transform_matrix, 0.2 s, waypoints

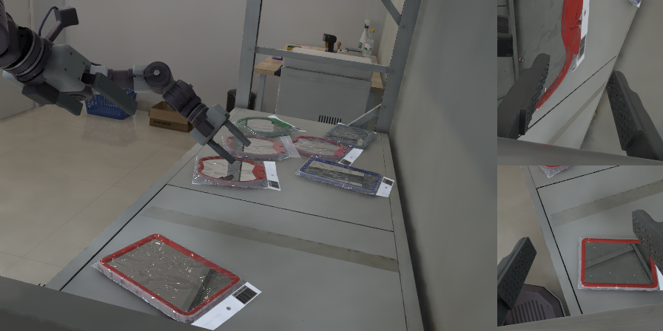R 398 81 296, 31 75 -58, 95 -22 23, 104. L 531 599 66, 84 -8 -53, 53 -5 85, 60. Camera 766 -591 517, -16 91 -37, 97 22 12
right matrix: -0.049 0.948 0.315 0.398 0.626 -0.216 0.749 0.081 0.778 0.234 -0.583 0.296; gripper: 0.104
left matrix: 0.092 0.532 0.842 0.531 0.996 -0.053 -0.075 0.599 0.005 0.845 -0.534 0.066; gripper: 0.060

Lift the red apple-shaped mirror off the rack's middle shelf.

right matrix: -0.031 0.950 0.312 0.400 0.620 -0.227 0.751 0.083 0.784 0.217 -0.582 0.295
left matrix: 0.091 0.532 0.842 0.530 0.996 -0.052 -0.075 0.600 0.004 0.845 -0.535 0.062
